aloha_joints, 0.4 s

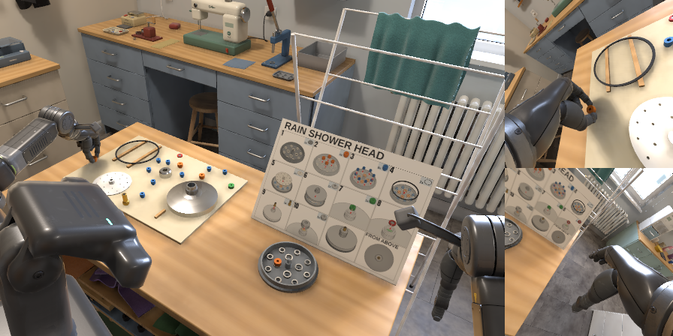R joints 110 49 -59 87 -100 96 -158, 557 -275 255, 0 0 -100, 97 24 0, 96, tips 15 -12 123, 21 106 124, 4 106 125, -13 107 122, -28 104 102. L joints 125 94 -106 65 77 -62 11, 393 774 38, 0 0 -100, -77 -64 0, 6, tips 15 -31 124, 16 -61 125, 7 -44 72, -9 -40 64, -21 -39 58. Torso joints 190. Base. Camera 61 -323 748, 57 58 -58, 73 -68 3
[2.181, 1.645, -1.856, 1.128, 1.349, -1.075, 0.199, 0.06, 0.015, -0.031, 0.124, 0.016, -0.061, 0.125, 0.007, -0.044, 0.072, -0.009, -0.040, 0.064, -0.021, -0.039, 0.058, 1.916, 0.854, -1.022, 1.524, -1.747, 1.680, -2.752, 1.00, 0.015, -0.012, 0.123, 0.021, 0.106, 0.124, 0.004, 0.106, 0.125, -0.013, 0.107, 0.122, -0.028, 0.104, 0.102, 0.190, 0.000, 0.000, 0.000]

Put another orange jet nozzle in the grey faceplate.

[2.216, 1.645, -1.713, 1.321, 1.239, -1.287, 0.333, 0.00, 0.015, -0.037, 0.123, 0.016, -0.056, 0.124, 0.007, -0.043, 0.071, -0.010, -0.041, 0.061, -0.021, -0.040, 0.057, 1.915, 0.854, -1.022, 1.524, -1.747, 1.680, -2.753, 1.00, 0.015, -0.012, 0.123, 0.021, 0.106, 0.124, 0.004, 0.106, 0.125, -0.013, 0.107, 0.122, -0.028, 0.104, 0.102, 0.190, 0.000, 0.000, 0.000]
